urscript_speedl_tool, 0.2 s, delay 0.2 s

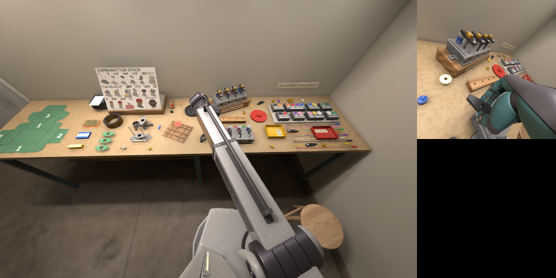R 27 685 660, -1 100 0, 85 1 52, 19, tips 15 31 121, 24 65 123, 7 66 122, -8 28 64, -17 31 56. Base. Camera 1678, 0 82 58, 100 0 0

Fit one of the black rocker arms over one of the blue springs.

speedl(in_tool([-0.157, 0.072, 0.019, -0.02, 0.01, 0.91]), a=5)
rq_move(242)
set_thumb([0.000, 0.000, 0.000])
set_index([0.000, 0.000, 0.000])
set_middle([0.000, 0.000, 0.000])
set_ring([0.000, 0.000, 0.000])
set_little([0.000, 0.000, 0.000])
set_base([0.000, 0.000, 0.00])
